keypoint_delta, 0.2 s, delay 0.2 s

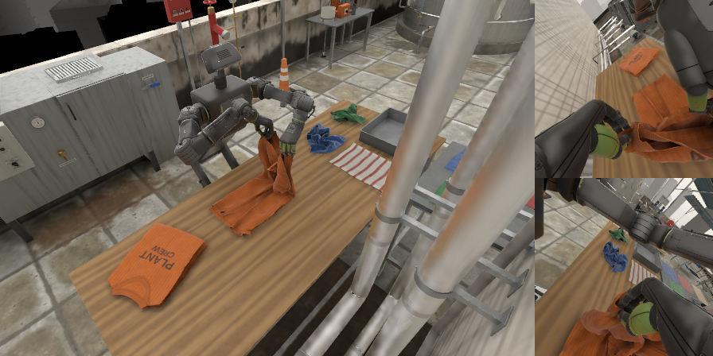R -50 826 1182, 0 100 0, 82 0 57, 0, tips 16 47 121, 21 59 126, 4 55 124, -13 51 122, -27 53 109. L 59 826 1052, 0 100 1, 62 -1 78, 0, tips 16 -43 122, 22 -58 126, 4 -58 125, -13 -53 121, -27 -54 109. Base. Camera 1113, -3 68 73, 100 4 0

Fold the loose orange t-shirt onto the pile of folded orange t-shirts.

R500500500t503521489i499482493m500494497r500500500l500500500 L500500500t503476488i498516493m500507496r500500501l500499500 B500500500
